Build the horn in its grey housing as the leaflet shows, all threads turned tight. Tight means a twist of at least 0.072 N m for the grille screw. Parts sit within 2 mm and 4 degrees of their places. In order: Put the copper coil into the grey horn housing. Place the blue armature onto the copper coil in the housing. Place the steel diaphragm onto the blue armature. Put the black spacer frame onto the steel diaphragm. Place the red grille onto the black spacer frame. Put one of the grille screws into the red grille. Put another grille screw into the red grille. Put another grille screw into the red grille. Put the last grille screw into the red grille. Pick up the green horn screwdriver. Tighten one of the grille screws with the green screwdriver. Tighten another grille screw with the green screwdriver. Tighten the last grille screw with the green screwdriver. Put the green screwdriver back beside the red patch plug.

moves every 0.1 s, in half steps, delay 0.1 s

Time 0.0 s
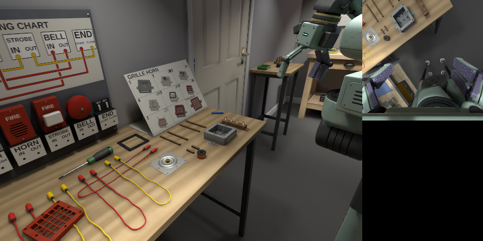C526 R588541401480597512595516527120e672531418

hold
R500494500
R500482500e500482500
R500470500e500468500
R500468500e501464502
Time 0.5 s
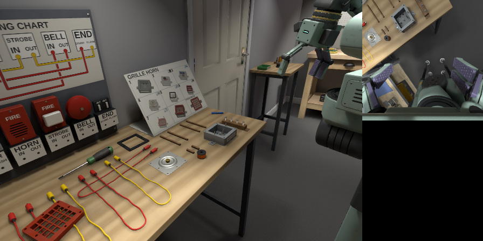C526 R588537401480597512595516527120e672527418

R500478500e500476500
hold
hold
hold
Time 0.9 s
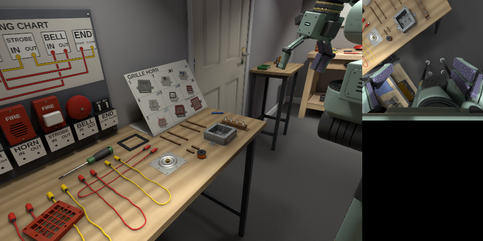C526 R588535401481597512595516526120e672524418

hold
hold
Re492506517
Re482512532
hold
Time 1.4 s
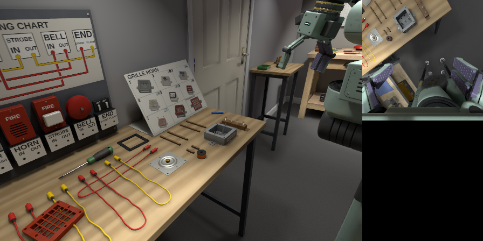C526 R588535401480597512595516527120e670526421

hold
hold
B500501501
B498506506
B495514515
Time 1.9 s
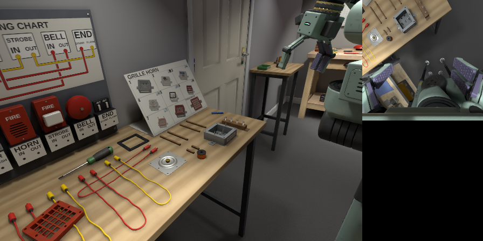C526 R588535401480597512595516527120e669526421

B491524526
B489532534
B487536538
B487535537
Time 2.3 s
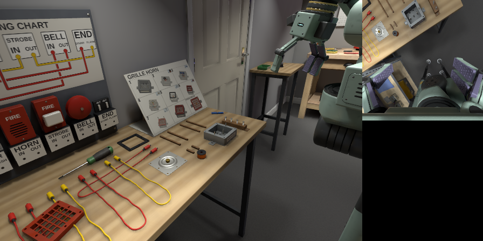C526 R574535389479597510593516534120e651526415

B488532535
B491525528
B494517518
B498507507
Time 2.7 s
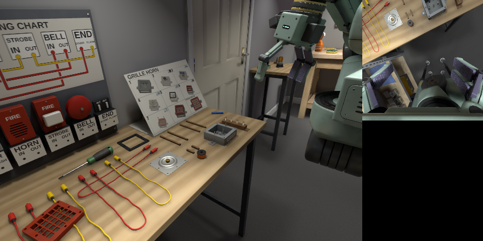C526 R559535374479597508589516542120e635526407

hold
hold
hold
hold
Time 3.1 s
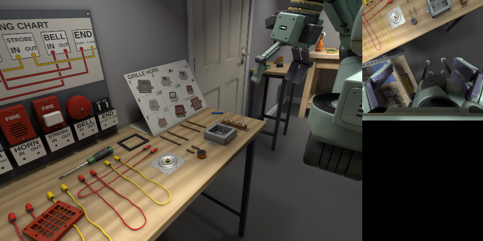C526 R558535373479597508589516543120e635526407

hold
hold
R490512506506482498460e504500499
R476528516511460496460e497506508
R459548527517434495460e488514518
